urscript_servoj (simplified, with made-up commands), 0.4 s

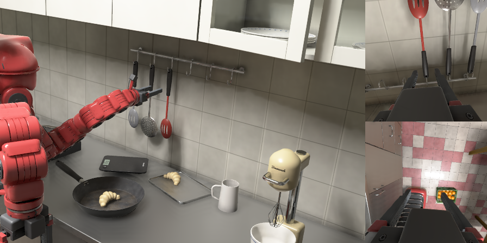R joints -47 37 29 5 -21 -40 -19, 655 -168 289, 0 0 -100, 0 -100 0, 80. L joints 68 10 29 33 7 -26 -133, 199 780 416, -5 100 4, -100 -5 0, 45. Torso joints 759. Camera 1282 -584 862, -53 78 -32, 81 58 7
right: servoj([-0.8151, 0.6485, 0.5020, 0.0819, -0.3619, -0.6923, -0.3373])
right: rq_move(0)
left: servoj([1.1874, 0.1678, 0.4983, 0.5824, 0.1176, -0.4573, -2.3244])
left: rq_move(112)
set_torso([0.759])

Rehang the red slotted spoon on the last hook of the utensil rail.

right: servoj([-0.8163, 0.6484, 0.5027, 0.0814, -0.3616, -0.6916, -0.3368])
left: servoj([1.1036, 0.1455, 0.4958, 0.5275, -0.0716, -0.3680, -2.2411])
